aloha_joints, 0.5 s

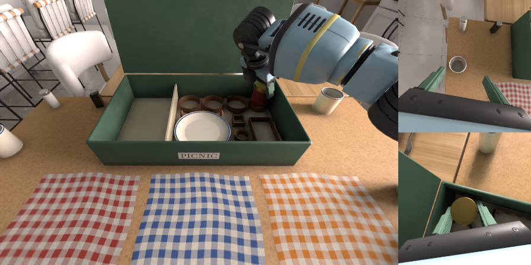R joints 131 16 -91 59 -114 98 103, 711 -210 80, 23 -41 -88, -88 -47 -1, 52. L joints 150 91 -88 103 -85 86 3, 486 533 183, 46 -10 -88, -18 -98 2, 88. Torso joints 244. Base. Head 0 48. Camera 242 0 391, 67 0 -74, 0 -100 0
[2.611, 1.595, -1.541, 1.796, -1.482, 1.503, 0.045, 0.80, 2.280, 0.275, -1.588, 1.031, -1.994, 1.717, 1.800, 0.48, 0.244, 0.000, 0.000, 0.000, -0.001, 0.839]

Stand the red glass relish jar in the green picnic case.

[2.611, 1.595, -1.541, 1.797, -1.482, 1.503, 0.045, 0.80, 2.269, 0.274, -1.591, 1.032, -2.000, 1.707, 1.807, 0.39, 0.244, 0.000, 0.000, 0.000, -0.001, 0.839]
